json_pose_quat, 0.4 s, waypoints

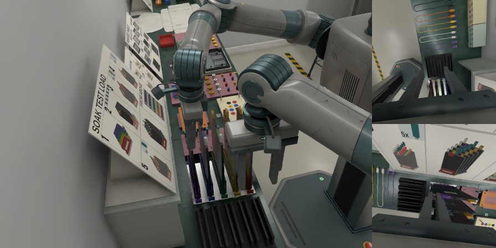R 650 87 277, 9 0 -100, -6 -100 0, 11. L 542 325 355, 0 0 -100, 100 -6 0, 60. Camera 720 712 893, -8 -75 -65, -97 20 -11
{"right": {"position": [0.650, 0.087, 0.277], "rotation": [0.000, 0.998, -0.032, 0.045], "gripper": 0.011}, "left": {"position": [0.542, 0.325, 0.355], "rotation": [0.001, 0.727, 0.687, 0.000], "gripper": 0.060}}

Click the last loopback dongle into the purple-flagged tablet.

{"right": {"position": [0.650, 0.088, 0.275], "rotation": [0.001, 0.999, -0.028, 0.044], "gripper": 0.025}}
